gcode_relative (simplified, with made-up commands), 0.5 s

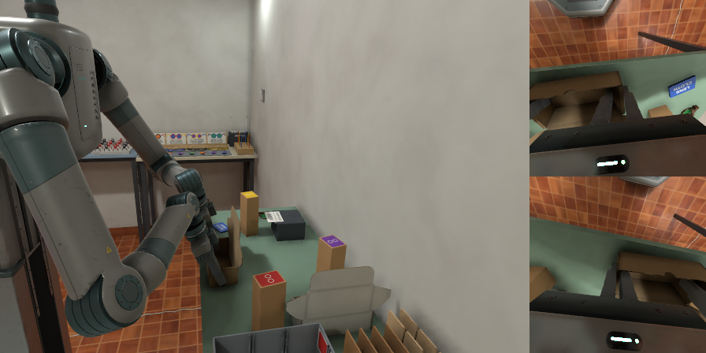R 446 -61 26, 38 2 -93, -4 100 0, 7. L 442 113 37, 30 11 -95, -8 99 9, 24. Base. Camera 381 -886 619, 21 93 -31, 98 -21 3

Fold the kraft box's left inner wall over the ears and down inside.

T1 G91 G1 X0.0 Y0.4 Z0.0 A0.0 B0.0 C0.0 S0.3
T2 G91 G1 X-0.2 Y2.0 Z1.8 A-2.2 B-0.3 C-1.0 S9.7
